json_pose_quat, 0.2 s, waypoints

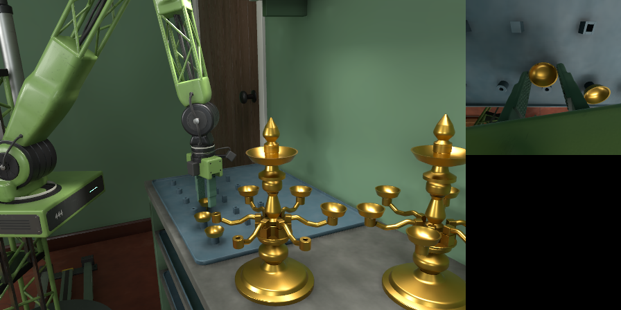R 599 -15 786, 0 0 -100, 68 -73 0, 45. Base. Camera 789 -944 1170, -11 96 -25, 99 10 -5
{"arm": {"position": [0.599, -0.015, 0.786], "rotation": [0.000, 0.931, 0.365, 0.000], "gripper": 0.045}, "base": [0.000, 0.000, 0.000]}

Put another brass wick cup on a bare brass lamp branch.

{"arm": {"position": [0.599, -0.015, 0.792], "gripper": 0.032}}
